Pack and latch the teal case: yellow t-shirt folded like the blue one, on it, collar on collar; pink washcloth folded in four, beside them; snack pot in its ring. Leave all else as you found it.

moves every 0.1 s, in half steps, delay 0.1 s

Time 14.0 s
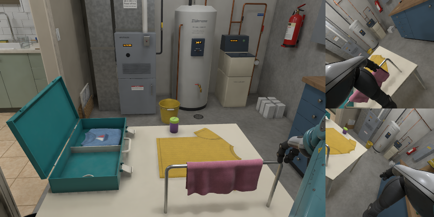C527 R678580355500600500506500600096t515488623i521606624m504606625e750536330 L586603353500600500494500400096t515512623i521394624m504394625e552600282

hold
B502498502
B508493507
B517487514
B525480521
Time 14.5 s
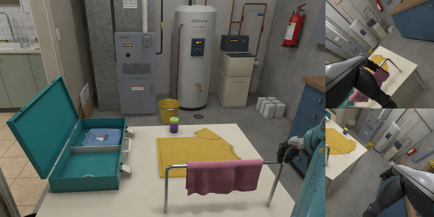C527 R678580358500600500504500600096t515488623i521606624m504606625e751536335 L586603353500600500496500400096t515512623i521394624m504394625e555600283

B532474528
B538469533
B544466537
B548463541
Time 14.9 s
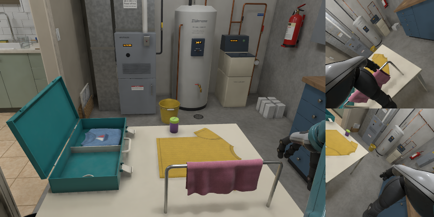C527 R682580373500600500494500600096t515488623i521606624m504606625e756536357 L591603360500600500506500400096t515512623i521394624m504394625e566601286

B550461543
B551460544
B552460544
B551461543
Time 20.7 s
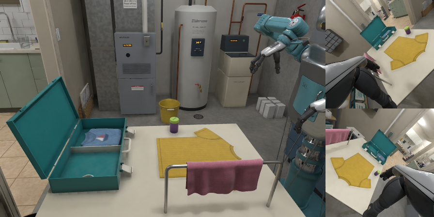C527 R623580501500600500400500498096t515488623i521606624m504606625e641536574 L634603409500600500600500502096t515512623i521394624m504394625e706601382

B516448552
B514453547
B513459540
B510466533
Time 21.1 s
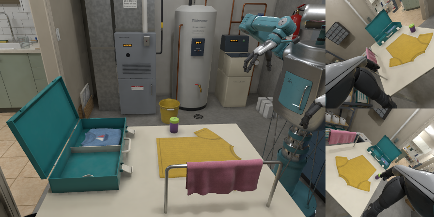C527 R618580508500600500402500481096t515488623i521606624m504606625e624536583 L643603419500600500598500519096t515512623i521394624m504394625e719601404

B508473526
B505481519
B503490511
B501496504
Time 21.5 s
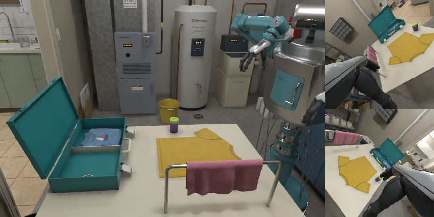C527 R614580511500600500404500473096t515488623i521606624m504606625e614536587 L647603425500600500596500527096t515512623i521394624m504394625e724600416

B501495504
B502488510
B504480518
B506472524
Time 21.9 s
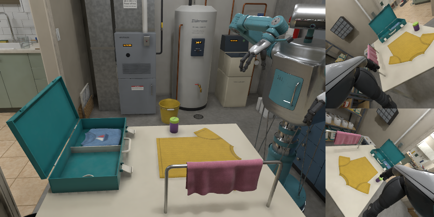C527 R613580512500600500404500470096t515488623i521606624m504606625e610536588 L649603427500600500596500530096t515512623i521394624m504394625e726600422

B508465530
B510459535
B512454540
B513449545
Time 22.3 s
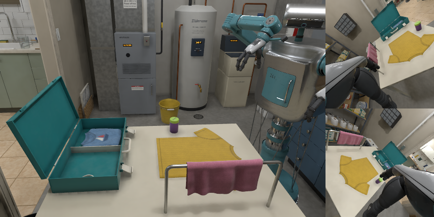C527 R609580517500600500408500461096t515488623i521606624m504606625e597536593 L652603436500600500592500539096t515512623i521394624m504394625e730601440

B514445549
B515441552
B516438555
B517435558
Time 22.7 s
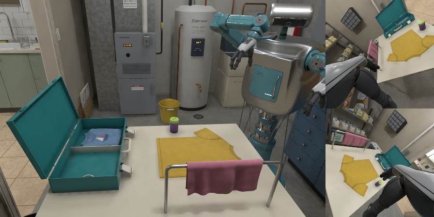C527 R601580524500600500415500447096t515488623i521606624m504606625e577536597 L657603450500600500585500553096t515512623i521394624m504394625e733601468

B518434559
B518433560
B518432560
B518433560
